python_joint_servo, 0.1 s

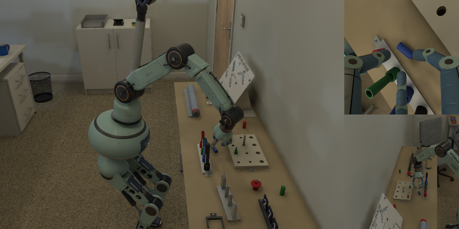R joints 18 37 89 22 71 25, 435 -69 846, -28 42 -87, 50 -71 -50, 41, tips 0 -29 146, 25 14 146, -25 14 146. Torso joints 207. Base. Camera 588 -1475 1793, -23 84 -49, 97 26 -1
arm.servo_j([0.316, 0.640, 1.545, 0.388, 1.244, 0.429])
arm.gripper.move(0.041)
arm.move_thumb(0.000, -0.029, 0.146)
arm.move_index(0.025, 0.014, 0.146)
arm.move_middle(-0.025, 0.014, 0.146)
torso.move(0.207)
base.move(0.000, 0.000, 0.000)

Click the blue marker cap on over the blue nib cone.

arm.servo_j([0.320, 0.644, 1.550, 0.400, 1.242, 0.429])
arm.gripper.move(0.042)
arm.move_index(0.026, 0.015, 0.146)
